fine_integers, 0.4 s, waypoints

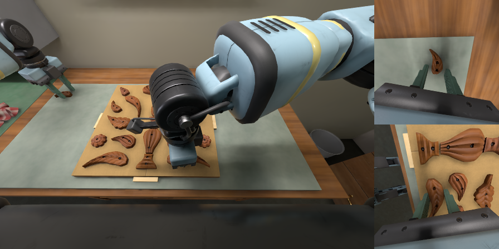R 347 15 57, 0 1 -100, 99 16 0, 36. L 636 511 33, 0 -1 -100, 97 -26 0, 40. Base. Head 0 55. Camera 220 0 385, 57 0 -82, 0 -100 0
34700,1471,5709,-20352,-23888,-72,3570,63630,51140,3279,24886,19118,-72,3974,0,0,0,-3,9605

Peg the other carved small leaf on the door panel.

34687,1482,3782,-20344,-23893,-77,2572,63665,51126,2762,24884,19110,-65,0,2,3,-1,-1,9596
